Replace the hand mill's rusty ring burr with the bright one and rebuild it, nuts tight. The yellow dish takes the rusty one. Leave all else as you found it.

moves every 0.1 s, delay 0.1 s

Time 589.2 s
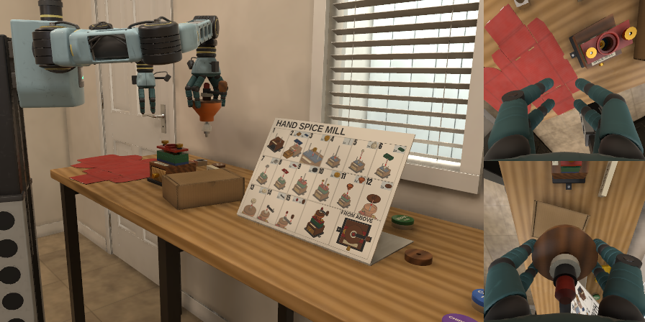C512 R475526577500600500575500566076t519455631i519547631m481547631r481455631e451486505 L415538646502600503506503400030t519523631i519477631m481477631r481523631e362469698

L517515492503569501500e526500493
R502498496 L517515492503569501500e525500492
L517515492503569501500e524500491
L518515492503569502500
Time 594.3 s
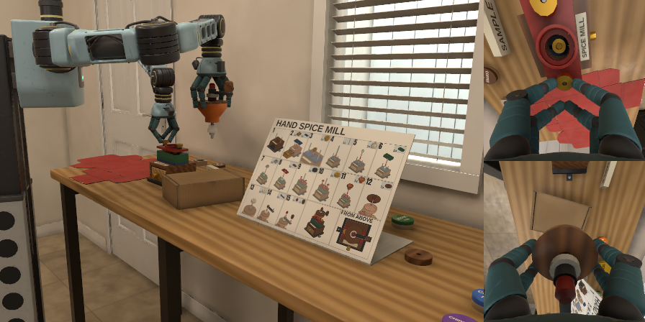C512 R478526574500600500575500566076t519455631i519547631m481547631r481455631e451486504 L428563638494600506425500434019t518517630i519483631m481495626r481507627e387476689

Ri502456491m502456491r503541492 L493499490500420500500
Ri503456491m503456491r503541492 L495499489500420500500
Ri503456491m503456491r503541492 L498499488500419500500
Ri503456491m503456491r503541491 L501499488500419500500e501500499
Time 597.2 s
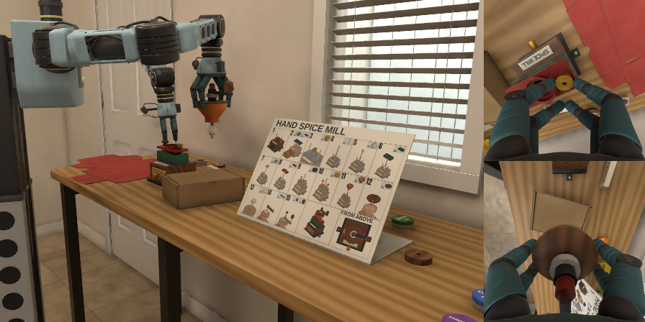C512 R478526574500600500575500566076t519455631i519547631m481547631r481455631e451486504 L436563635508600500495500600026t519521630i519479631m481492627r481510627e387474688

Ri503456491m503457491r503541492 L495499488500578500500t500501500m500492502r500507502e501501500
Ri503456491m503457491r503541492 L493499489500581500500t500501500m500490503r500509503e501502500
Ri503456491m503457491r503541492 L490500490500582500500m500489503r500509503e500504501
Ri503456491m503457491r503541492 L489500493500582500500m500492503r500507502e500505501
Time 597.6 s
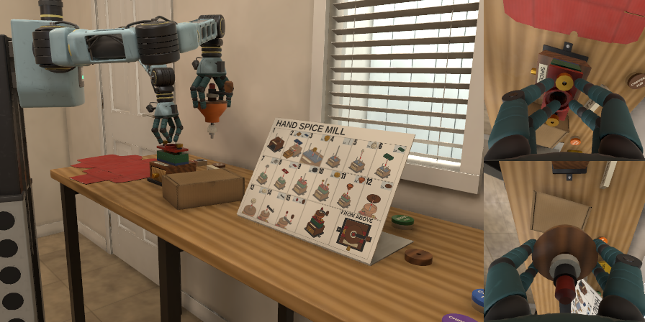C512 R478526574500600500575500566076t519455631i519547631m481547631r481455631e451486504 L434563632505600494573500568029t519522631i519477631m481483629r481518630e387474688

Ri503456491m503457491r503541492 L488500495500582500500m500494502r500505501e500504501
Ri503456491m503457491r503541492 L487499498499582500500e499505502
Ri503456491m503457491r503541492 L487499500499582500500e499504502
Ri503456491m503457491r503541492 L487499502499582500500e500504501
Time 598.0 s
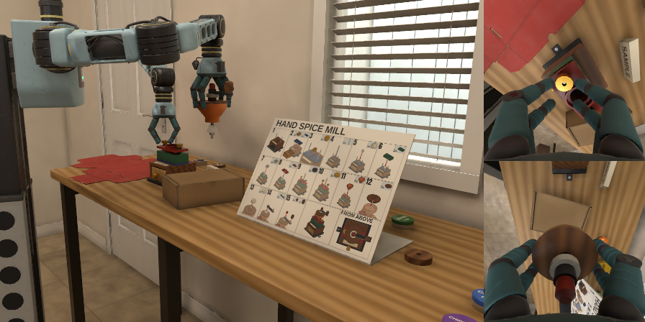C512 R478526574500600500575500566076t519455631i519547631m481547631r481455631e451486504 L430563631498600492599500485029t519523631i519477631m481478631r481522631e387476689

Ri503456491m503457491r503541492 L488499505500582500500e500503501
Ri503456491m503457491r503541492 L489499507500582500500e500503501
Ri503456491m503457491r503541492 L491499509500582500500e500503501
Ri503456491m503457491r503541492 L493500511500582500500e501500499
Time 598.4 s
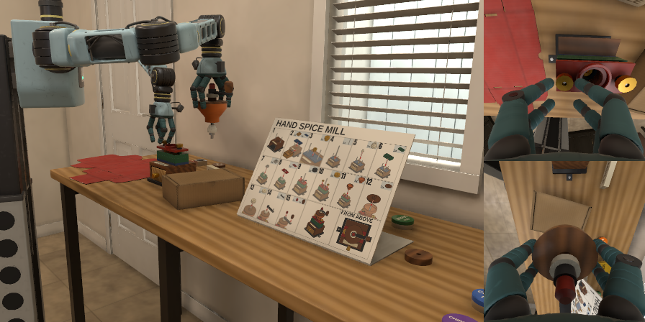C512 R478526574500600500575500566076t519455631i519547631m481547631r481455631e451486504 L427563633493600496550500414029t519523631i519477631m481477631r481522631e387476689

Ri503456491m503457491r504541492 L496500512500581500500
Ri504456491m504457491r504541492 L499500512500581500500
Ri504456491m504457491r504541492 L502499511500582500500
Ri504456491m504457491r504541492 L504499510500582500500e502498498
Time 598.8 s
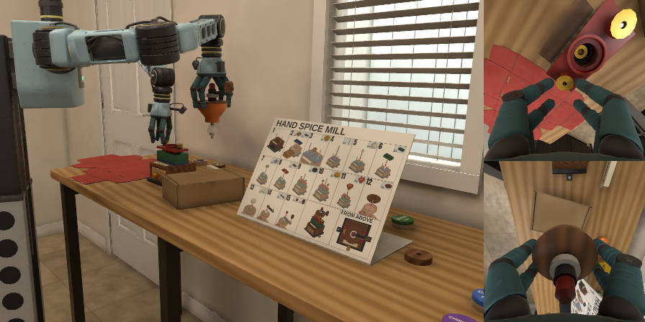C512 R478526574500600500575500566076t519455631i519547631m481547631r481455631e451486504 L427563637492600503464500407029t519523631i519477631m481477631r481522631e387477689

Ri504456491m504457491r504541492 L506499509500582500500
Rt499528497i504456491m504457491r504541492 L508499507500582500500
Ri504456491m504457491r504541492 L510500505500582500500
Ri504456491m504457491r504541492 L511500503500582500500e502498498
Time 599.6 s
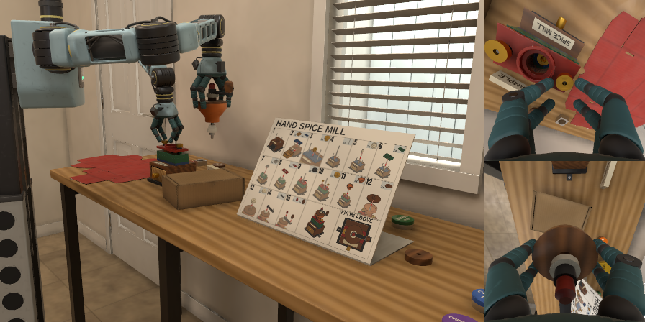C512 R478526574500600500575500566076t519455631i519547631m481547631r481455631e451486504 L434563639504600507416500555029t519523631i519477631m481477631r481522631e387476689

Ri504456491m504457491r504541492
Ri504456491m504457491r504541492
Ri504456491m504457491r504541492
Ri504456491m504457491r504541492
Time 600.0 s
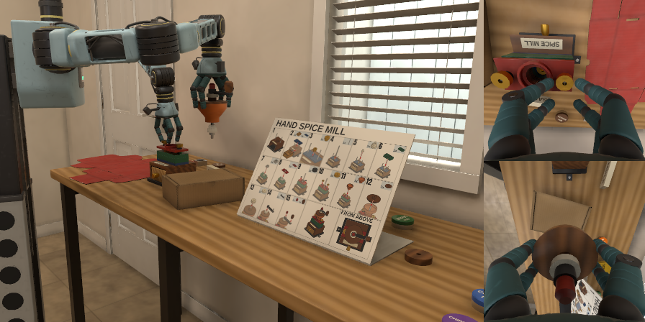C512 R478526574500600500575500566076t519455631i519547631m481547631r481455631e451486504 L434563638506600505432500574029t519523631i519477631m481477631r481522631e386476689

Ri504456491m504457491r504541492 Lt500499500i500502500m500502500r500499500
Ri504456491m504457491r504541492 L499500500500498500500t500496500i500505500m500505500r500496500
Ri504456491m504457491r504541492 L498500501500496500500
Ri504456491m504457491r504541492 L496500502500478500500t500496500i500505500m500505500r500496500
Ri504456491m504457491r504541492 L493499504500455500500t500501500i500501500r500496500e502499498
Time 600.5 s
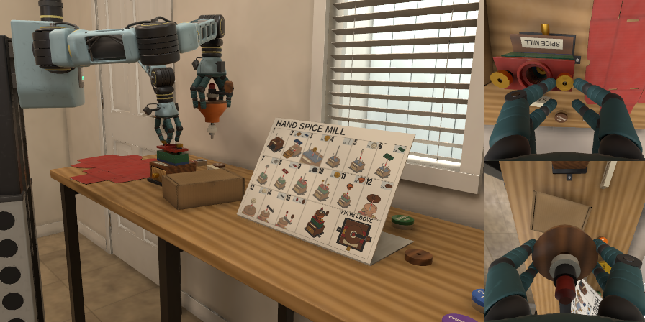C512 R478526574500600500575500566076t519455631i519547631m481547631r481455631e451486504 L434563638506600506428500569023t519520631i519481631m481482631r481519631e386476689

Ri504456491m504457491r504541492 L490499504500435500500t500497499i500507498m500506498r500495499e502498498
Ri504456491m504457491r504541492 L488499503501424500500t500492497i500514495m500512495r500489496
Ri504456491m504457491r504541492 L487500501500420500500t500488496i500520492m500517492r500484493
Ri504456491m504457491r504541492 L486499499500419500500
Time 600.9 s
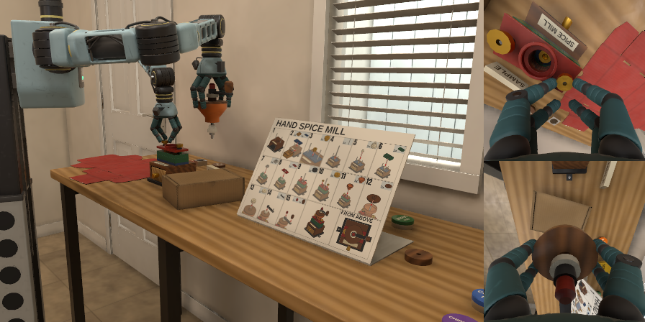C512 R478526574500600500575500566076t519455631i519547631m481547631r481455631e451486504 L431563639500600508400500501019t518519630i519483631m481492627r481510628e387476689

Ri504456491m504457491r504541492 L487499496500418500500t500487496i500520492m500510496r500490496e501502500
Ri504456491m504457491r504541492 L488499493500418500500e501502500
Ri504456491m504457491r504541492 L490499491500418500500e502499498
Ri504456491m504457491r504541491 L492499489500418500500
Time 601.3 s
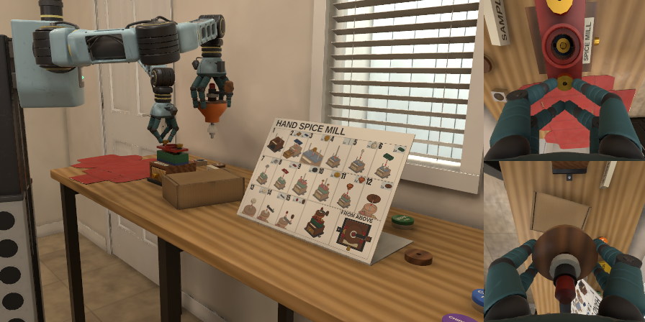C512 R478526574500600500575500566076t519455631i519547631m481547631r481455631e451486504 L428563638494600505437500423019t518518630i519483631m481495627r481507627e387476689

Ri504456491m504457491r504541491 L494499488500418500500
Ri504456491m504457491r504541492 L497499488500418500500
Ri504456491m504457491r504541492 L500499488500418500500e501501500
Ri504456491m504457491r504541492 L503499488500418500500e501500500
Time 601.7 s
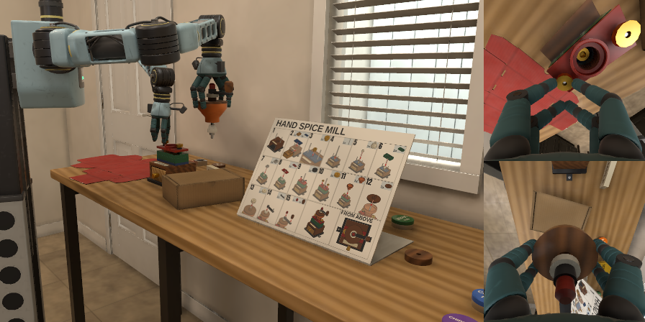C512 R478526574500600500575500566076t519455631i519547631m481547631r481455631e451486504 L427563634492600498521500402019t518518630i519483631m481495627r481507627e386477689

Ri504456491m504457491r504541491 L505499489500418500500e502497498
Ri504456491m504457491r504541491 L507500491500418500500
Ri504456491m504457491r504541492 L509500493500419500500
Ri504456491m504457491r504541492 L510499496500419500500
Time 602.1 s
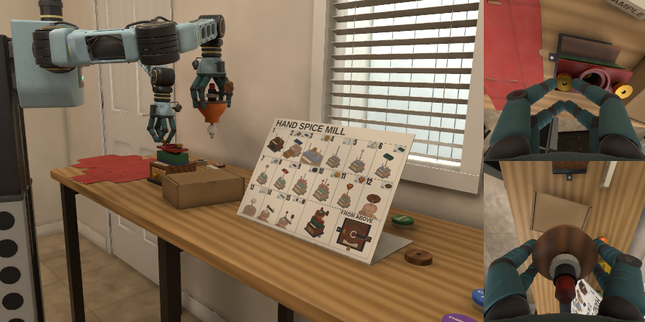C512 R478526574500600500575500566076t519455631i519547631m481547631r481455631e451486504 L429563631496600493590500455019t518518630i519483631m481495627r481507627e387476689

Ri504456491m504457491r504541492 L511499499500418500500e501497499
Ri504456491m504457491r504541491 L511499501500418499500e501496499
Ri504456491m504457491r504541491 L510500504500418499500e502494497
Ri504456491m504457491r504541491 L509500506500418499500
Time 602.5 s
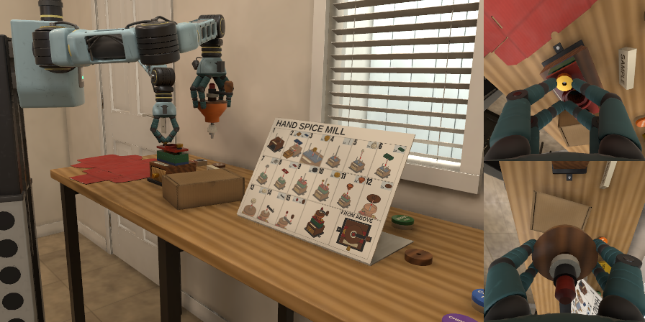C512 R478526574500600500575500566076t519455631i519547631m481547631r481455631e451486504 L433563631503600493591500542019t518517630i519483631m481495627r481507627e387475688

Ri504456491m504457491r504541492 L507499508500418500500
Rt499528497i504456491m504457491r504541492 L505499510500418500500
Ri504456491m504457491r504541491 L503500512500418500500e502497498
Ri504456491m504457491r504541491 L500500512500419499500e502495497
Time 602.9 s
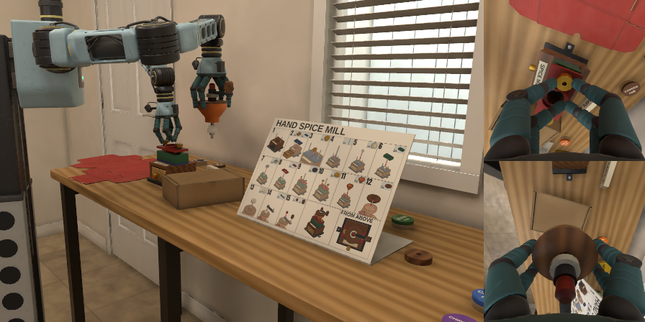C512 R478526574500600500575500566076t519455631i519547631m481547631r481455631e451486504 L435563634508600498524500597019t518517630i519483631m481495627r481507627e387474688

Ri504456491m504457491r504541491 L498499510500436499500e502497497
Ri504456491m504457491r504541492 L498499506500460499500
Ri504456491m504457491r504541492
Ri504456491m504457491r504541491
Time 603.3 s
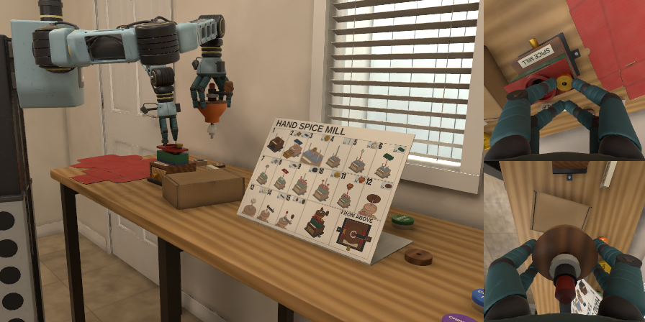C512 R478526574500600500575500566076t519455631i519547631m481547631r481455631e451486504 L435563636508600502469500595019t518517630i519483631m481495627r481507627e387473688

Ri504456491m504457491r504541491
Ri504456491m504457491r504541491
Ri504456491m504457491r504541492 Lt500492498i500514495m500504498r500495498
Ri504456491m504457491r504541492 L499500500500503500500t500498499i500503499m500501499r500499499
Ri504456491m504457491r504541491 L499500498500512500500t500502500i500498500m500498500r500502500
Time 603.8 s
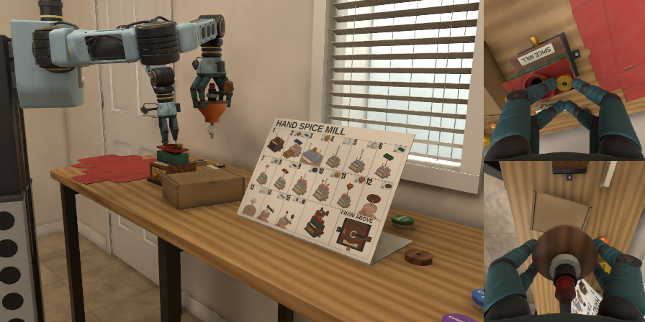C512 R478526574500600500575500566076t519455631i519547631m481547631r481455631e451486504 L435562636508600503468500595019t518518631i519483631m481495627r481507627e387473688

Ri504456491m504457491r504541491 L500500495500534500500t500504500i500496500m500497500r500504500
Ri504456491m504457491r504541491 L499500491500556500500t500505500i500496500m500496500r500504500
Ri504456491m504457491r504541491 L498499489500571500500e501503500
Ri504456491m504457491r504541491 L495499488500578500500t500501500m500491502r500507502e501502500
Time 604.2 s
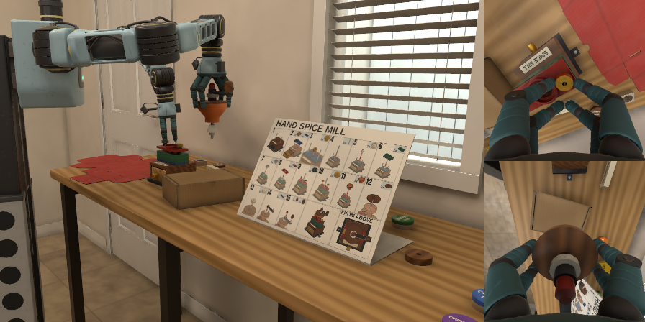C512 R478526574500600500575500566076t519455631i519547631m481547631r481455631e451486504 L436563635508600499505500600027t518522631i519479631m481492627r481511627e387474688

Ri504456491m504457491r504541491 L493499489500581500500m500489503r500509503e501502500
Ri504456491m504457491r504541491 L491500491500582500500m500489504r500509503e500504501
Ri504456491m504457491r504541491 L489500493500582500500t500500501m500492503r500507503e500505501
Ri504456491m504457491r504541491 L488500495500582500500m500495502r500505502e500504501
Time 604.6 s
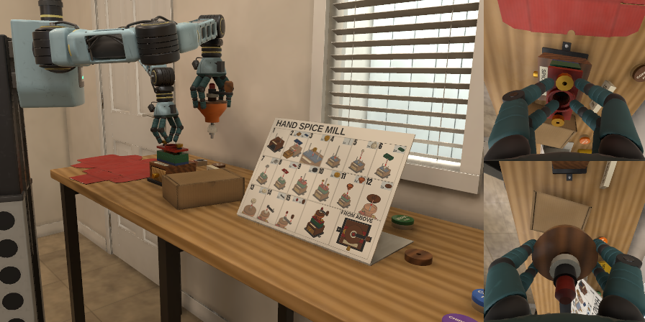C512 R478526574500600500575500566076t519455631i519547631m481547631r481455631e451486504 L434563631505600493580500560029t518522630i519477631m481481630r481519630e387475688

Ri504456491m504457491r504541491 L487499497500582500500r500503501
Ri504456491m504457491r504541491 L487499500499582500500m500498500r500502500
Ri504456491m504457491r504541491 L487499503499582500500
Ri504456491m504457491r504541491 L488499505499582500500e500503501
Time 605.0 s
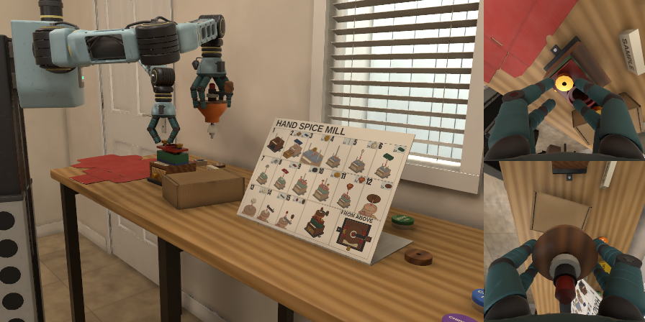C512 R478526574500600500575500566076t519455631i519547631m481547631r481455631e451486504 L430563631498600492597500474029t518523631i519477631m481478631r481522631e387476689

Ri504456491m504457491r504541491 L489500507500582500500e501501500
Ri504456491m504457491r504541491 L491499509500581500500e501501500
Ri504456491m504457491r504541491 L493500511500581500500e501500499
Ri504456491m504457491r504541491 L496499512500582500500
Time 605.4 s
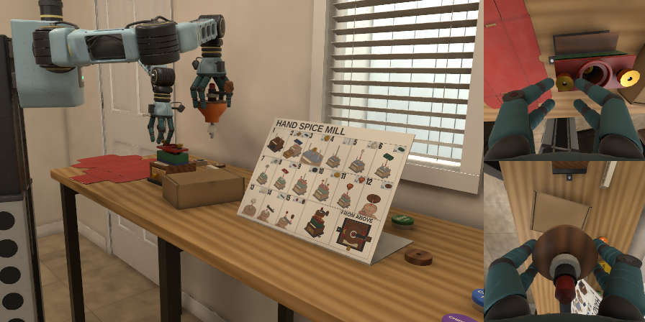C512 R478526574500600500575500566076t519455631i519547631m481547631r481455631e451486504 L427563633492600497541500409029t518523631i519477631m481477631r481523631e387476689

Ri504456491m504457491r504541491 L499500512500582500500
Ri504456491m504457491r504541491 L502499511500582500500
Ri504456491m504457491r504541491 L504500510500582500500e502500499
Ri504456491m504457491r504541491 L506499509500582500500e502498498
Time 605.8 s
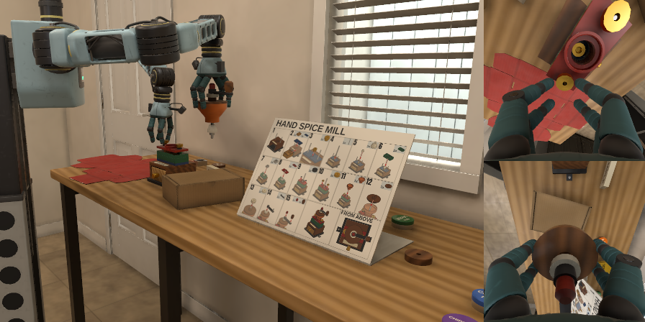C512 R478526574500600500575500566076t519455631i519547631m481547631r481455631e451486504 L427563637493600504454500411029t518523631i519477631m481477631r481523631e386477689

Ri504456491m504457491r504541491 L508499507500582500500e502497498
Ri504456491m504457491r504541491 L510499505500582500500e501499499
Ri504456491m504457491r504541491 L511499502500582500500e501499499
Ri504456491m504457491r504541491 L511500500500581500500e501499499
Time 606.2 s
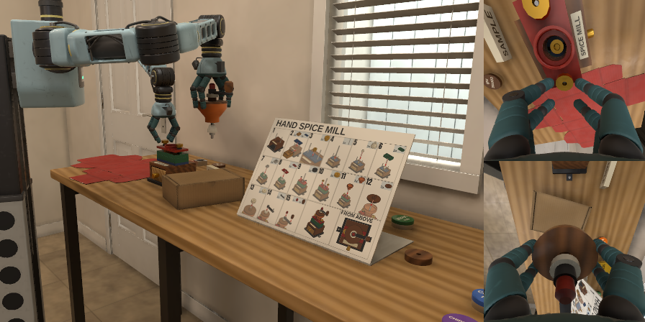C512 R478526574500600500575500566076t519455631i519547631m481547631r481455631e451486504 L430562639498600508402500481029t518523631i519477631m481477631r481523631e387476689

Ri504456491m504457491r504541491 L510500497500581500500e501498499
Ri504456491m504457491r504541491 L508500495500574500500
Ri504456491m504457491r504541491 L505499496500552499500
Ri504456491m504457491r504541491 L502499497500529499500
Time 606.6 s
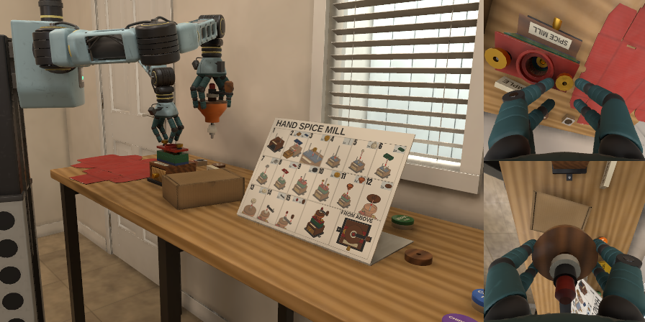C512 R478526574500600500575500566076t519455631i519547631m481547631r481455631e451486504 L434563639505600506421500562029t518523631i519477631m481477631r481523631e387476689

Ri504456491m504457491r504541491
Ri504456491m504457491r504541491
Ri504456491m504457491r504541491
Ri504456491m504457491r504541491 Lt500497500i500503500m500502500r500498500
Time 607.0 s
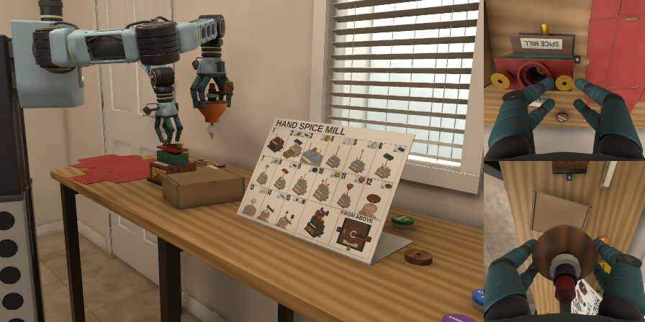C512 R478526574500600500575500566076t519455631i519547631m481547631r481455631e451486504 L434563638506600505433500574029t518523631i519477631m481477631r481523631e387476689

Ri504456491m504457491r504541491 L499500500500498500500t500494500i500506500m500504500r500495500
Ri504456491m504457491r504541491 L498500500500495500500
Ri504456491m504457491r504541491 L496499502500478500500t500496500m500504500r500495500
Ri504456491m504457491r504541491 L493499504500455500500i500502499m500501500r500499500
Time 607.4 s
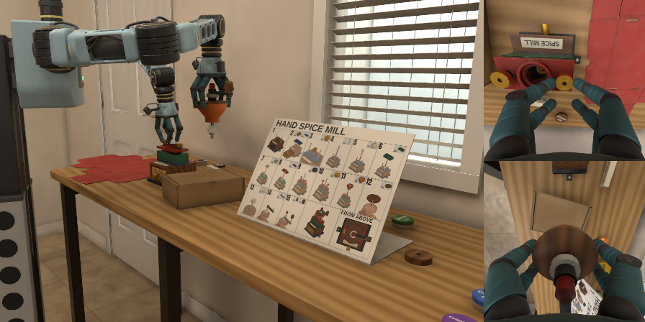C512 R478526574500600500575500566076t519455631i519547631m481547631r481455631e451486504 L434563638506600506428500569022t518519632i519481632m481481631r481518631e387476689

Ri504456491m504457491r504541491 L490499504500435500500t500493497i500510496m500507497r500493497
Ri504456491m504457491r504541491 L488500503500424500500t500488495i500517493m500514495r500486494e502501499
Ri504456491m504457491r504541491 L487500500500420500500t500486494i500521491m500518493r500482492e502500499
Ri504456491m504457491r504541491 L487499498500418500500m500513495e502499498
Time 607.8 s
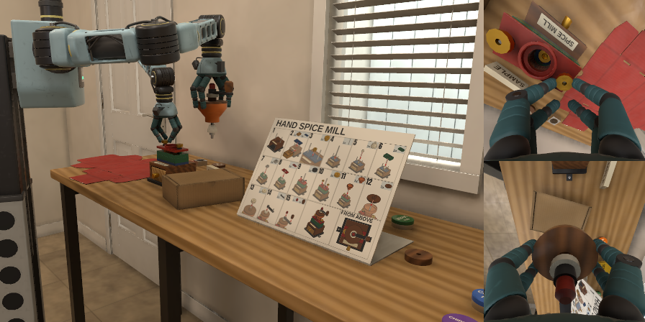C512 R478526574500600500575500566076t519455631i519547631m481547631r481455631e451486504 L431563640500600508400500501019t518517631i519482631m481492627r481507627e387476689

Ri504456491m504457491r504541491 L487499495500418500500i500521492m500508497r500492497
Ri504456491m504457491r504541491 L489499493500418500500r500495498
Ri504456491m504457491r504541491 L490499491500418500500
Ri504456491m504457491r504541491 L493499489500418500500e501501500
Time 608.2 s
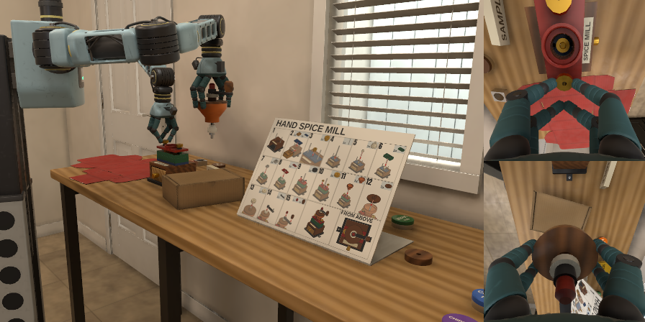C512 R478526574500600500575500566076t519455631i519547631m481547631r481455631e451486504 L427563638494600505436500423018t518517631i519483631m481493627r481506626e386477689

Ri504456491m504457491r504541491 L495499488500418500500e502501499
Ri504456491m504457491r504541491 L498499488500418500500e502498498
Ri504456491m504457491r504541491 L501499488500418500500
Ri504456491m504457491r504541491 L503499489500418500500
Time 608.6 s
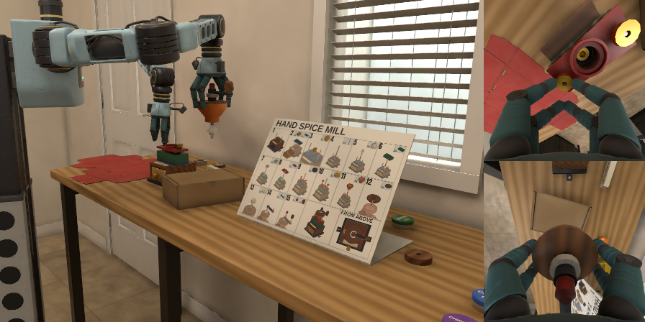C512 R478526574500600500575500566076t519455631i519547631m481547631r481455631e451486504 L427563634492600499521500402018t518517631i519483631m481493627r481506626e387476689

Ri504456491m504457491r504541491 L506499490500418500500
Ri504456491m504457491r504541491 L508499492500418500500e501498499
Ri504456491m504457491r504541491 L509499494500418500500
Ri504456491m504457491r504541491 L510499496500418500500
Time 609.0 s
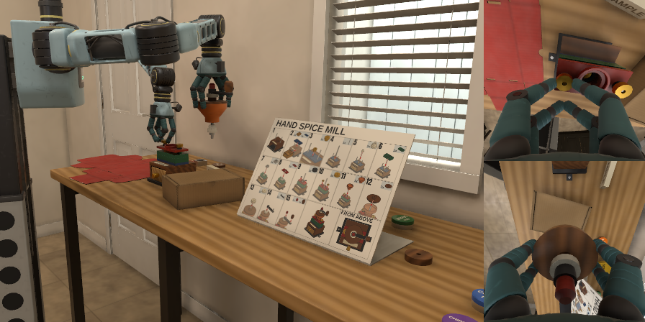C512 R478526574500600500575500566076t519455631i519547631m481547631r481455631e451486504 L429563631496600493589501455018t518517631i519483631m481493627r481506626e387476689

Ri504456491m504457491r504541491 L511499499500418499500
Ri504456491m504457491r504541491 L511499502500418499500e501497499
Ri504456491m504457491r504541491 L510499504500418499500e501494498
Ri504456491m504457491r504541491 L508499507500418500500e502494497
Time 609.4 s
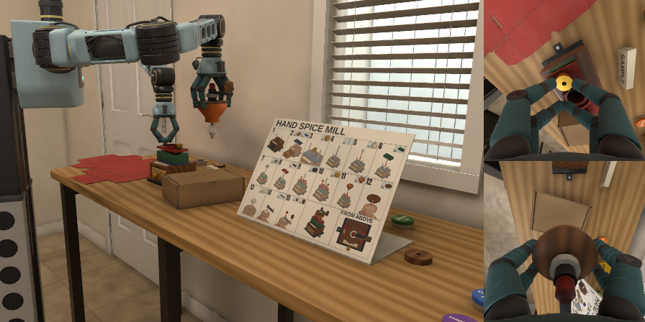C512 R478526574500600500575500566076t519455631i519547631m481547631r481455631e451486504 L433563631503600493591500542018t518517631i519482631m481493627r481506626e387475689

Ri504456491m504457491r504541491 L507499509500418500500e502494497
Ri504456491m504457491r504541491 L505499510500418500500
Ri504456491m504457491r504541491 L502499511500418499500
Ri504456491m504457491r504541491 L499499512500419499500
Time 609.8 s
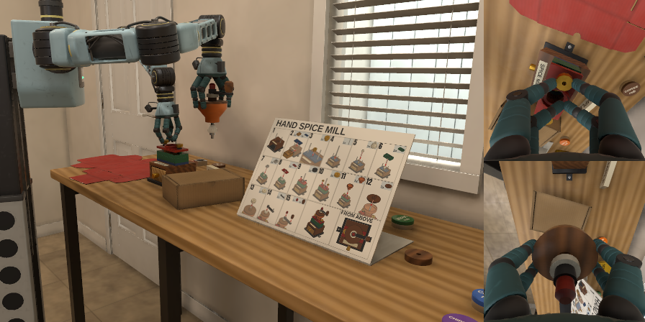C512 R478526574500600500575500566076t519455631i519547631m481547631r481455631e451486504 L436563634508600498524500597018t518517631i519482631m481493627r481506626e387474688

Ri504456491m504457491r504541491 L498499509500436499500
Ri504456491m504457491r504541491 L498499506500460500500
Ri504456491m504457491r504541491
Ri504456491m504457491r504541491
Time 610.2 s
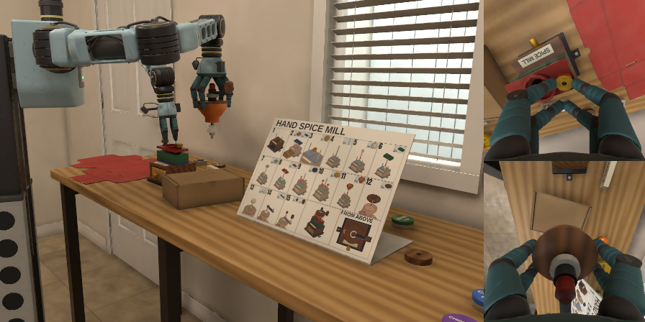C512 R478526574500600500575500566076t519455631i519547631m481547631r481455631e451486504 L435562636508600502469500595018t518517631i519482631m481493627r481506626e387474688

Ri504456491m504457491r504541491
Ri504456491m504457491r504541491
Ri504456491m504457491r504541491 L498499499500501500500t500491497i499514494m500504498r500496498
Ri504456491m504457491r504541491 L498499499500503500500t500498500i500503499m500501500r500499500
Ri504456491m504457491r504541491 L499499498500511500500t500502500i500498500m500498500r500502500
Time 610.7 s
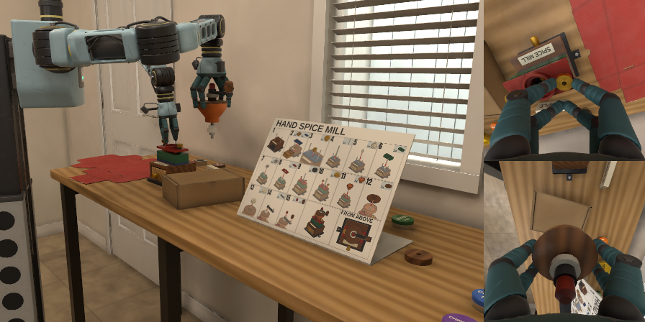C512 R478526574500600500575500566076t519455631i519547631m481547631r481455631e451486504 L435562636508600502468500595019t518517631i519482631m481493627r481506626e387474688

Ri504456491m504457491r504541491 L499500495500532500500t500504500i500496500m500496500r500504500e502498498
Ri504456491m504457491r504541491 L499500492500553500500t500505500i500495500m500492501r500508501
Ri504456491m504457491r504541491 L498500489500569500500t500505500i500495500m500490503r500511503
Ri504456491m504457491r504541491 L496499489500575500500t500502500i500498500m500489503r500511504
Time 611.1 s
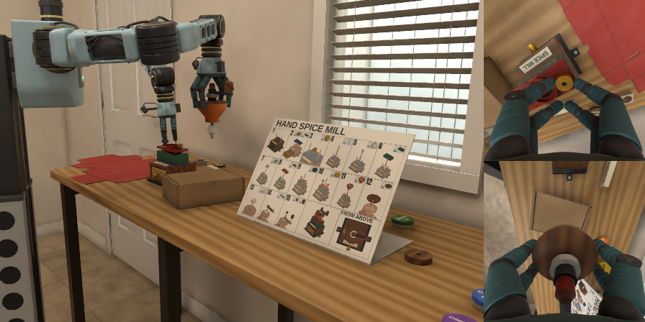C512 R478526574500600500575500566076t519455631i519547631m481547631r481455631e451486504 L435563635508600499503500600027t518522631i519478631m481488628r481511627e387474688

Ri504456491m504457491r504541491 L494499489500577499500m500491503r500509503e500503501
Ri504456491m504457491r504541491 L492499491500578499500r500506502e500504501
Ri504456491m504457491r504541491 L490499492500578499500m500496501r500504501e500504501
Ri504456491m504457491r504541491 L488500494500578500500e500504501
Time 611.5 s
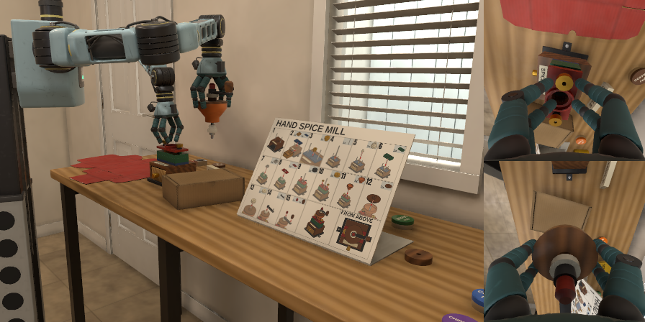C512 R478526574500600500575500566076t519455631i519547631m481547631r481455631e451486504 L434562631505600494577500564030t518523631i519477631m481479631r481521630e387475689

Ri504456491m504457491r504541491 L487500496500578500500e500504501
Ri504456491m504457491r504541491 L487500499500578500500r500501500e500504501
Ri504456491m504457491r504541491 L487499502500579500500r500501500e500504501
Ri504456491m504457491r504541491 L488499504500579500500e500504501
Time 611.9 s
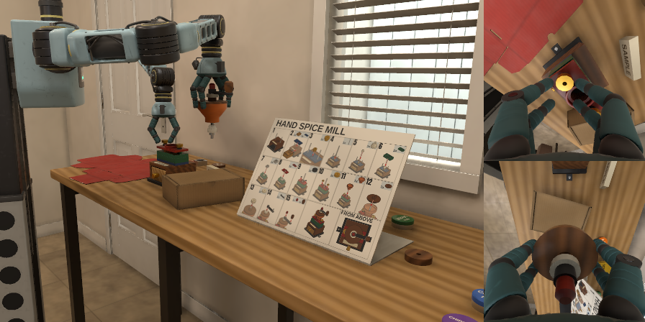C512 R478526574500600500575500566076t519455631i519547631m481547631r481455631e451486504 L430562630499600492599500484030t518523631i519477631m481477631r481522631e387476689

Ri504456491m504457491r505541491 L489499506500579500500e501503500
Ri504456491m504457491r505541491 L491500508500578500500e501503500
Ri504456491m504457491r505541491 L493500510500578500500e501500499
Ri504456491m504457491r505541491 L495500511500578500500
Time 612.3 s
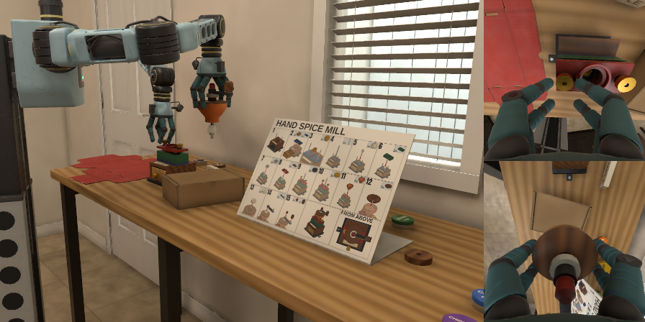C512 R478526574500600500575500566076t519455631i519547631m481547631r481455631e451486504 L427562633493600496552500415030t518523631i519477631m481477631r481523631e386477689

Ri504456491m504457491r505541491 L497499511500578500500
Ri504456491m504457491r505541491 L499499511500578500500
Ri504456491m504457491r505541491 L502499511500578500500e502498498
Ri504456491m505457491r505541491 L503499509500571500500e502498498
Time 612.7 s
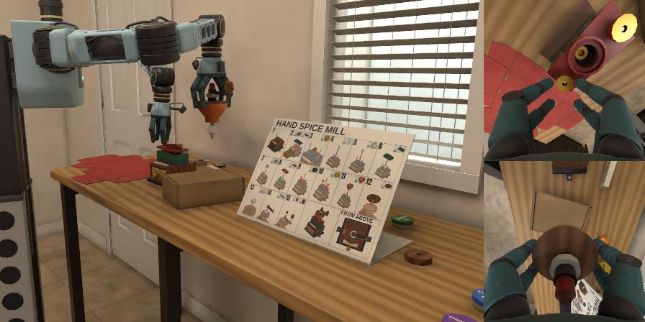C512 R478526574500600500575500566076t519455631i519547631m481547631r481455631e451486504 L427562636492600502470500405030t518523631i519477631m481477631r481523631e386477689

Ri504456491m505457491r505541491 L503499506500550500500
Ri505456491m505457491r505541491
Ri505456491m505457491r505541491
Ri505456491m505457491r505541491
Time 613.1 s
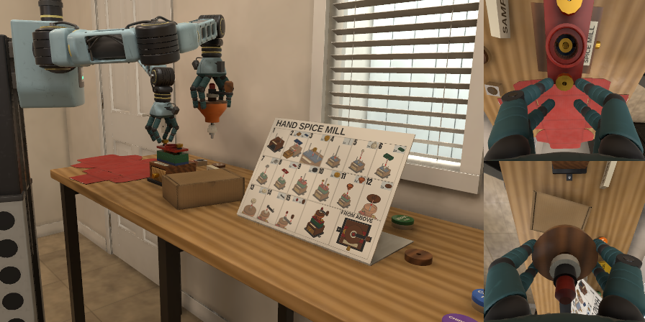C512 R478526574500600500575500566076t519455631i519547631m481547631r481455631e451486504 L428562638495600506425500433030t518523631i519477631m481477631r481523631e386476689

Ri505456491m505457491r505541491
Ri505456491m505457491r505541491 Lt500498500i500503500m500502500r500498500
Ri505456491m505457491r505541491 L498500500500498500500t500495500i500506500m500505500r500496500
Ri505456491m505457491r505541491 L498500499500496500500
Ri505456491m505457491r505541491 L496500497500479500500t500495500i500505500m500504500r500496500
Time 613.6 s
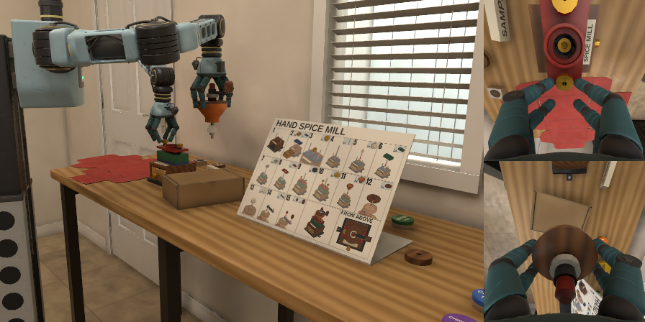C512 R478526574500600500575500566076t519455631i519547631m481547631r481455631e451486504 L428562638494600506425500434025t518520631i519480631m481480631r481521631e386476689

Ri505456491m505457491r505541491 L495500494500456500500t500499500i500503499m500501500r500499500
Ri505456491m505457491r505541491 L494500492500437500500t500494498i500510497m500508498r500492498
Ri505456491m505457491r505541491 L495499490500426500500t500490496i500517493m500514494r500486494e501501499
Ri505456491m505457491r505541491 L497499489500423500500t500488495i500520492m500518493r500482493e501499499
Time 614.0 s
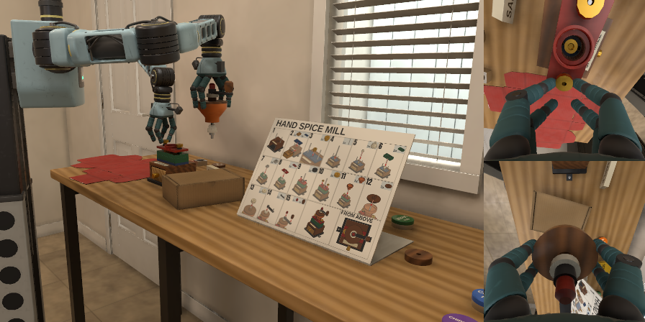C512 R478526574500600500575500566076t519455631i519547631m481547631r481455631e451486504 L427563637492600503463500407020t518518631i519482631m481484630r481516630e386477689

Ri505456491m505457491r505541491 L499499488500421500500m500513494r500487494e502498498
Ri505456491m505457491r505541491 L502499488500421500500t500487495i500520492m500508497r500492497
Ri505456491m505457491r505541491 L504499489500420500500
Ri505456491m505457491r505541491 L506499491500420500500
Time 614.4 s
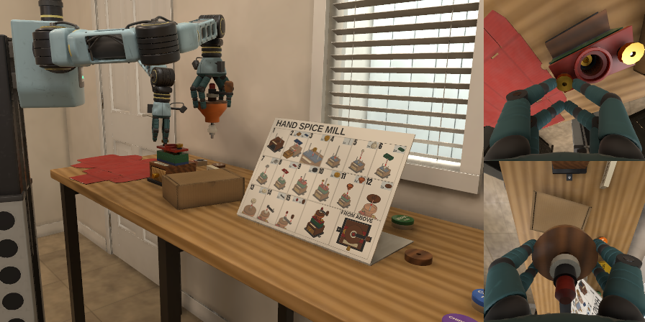C512 R478526574500600500575500566076t519455631i519547631m481547631r481455631e451486504 L427563633493600496546500411018t518517630i519483631m481494627r481506626e387476689

Ri505456491m505457491r505541491 L508498493500420500500e501498499
Ri505456491m505457491r505541491 L509498495500421500500e502495497
Ri505456491m505457491r505541491 L510498497500421500500
Ri505456491m505457491r505541491 L510499500500421500500
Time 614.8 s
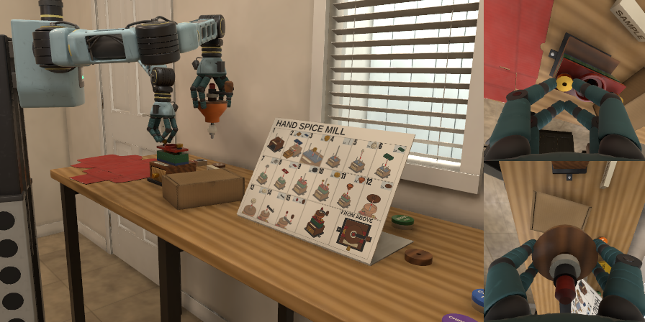C512 R478526574500600500575500566076t519455631i519547631m481547631r481455631e451486504 L430563631498600492598500478018t518517630i519483631m481494627r481506627e387476689

Ri505456491m505457491r505541491 L510499503500421500500
Ri505456491m505457491r505541491 L509499505500420500500
Ri505456491m505457491r505541491 L508498507500420500500e502494497
Ri505456491m505457491r505541491 L506498509500420500500
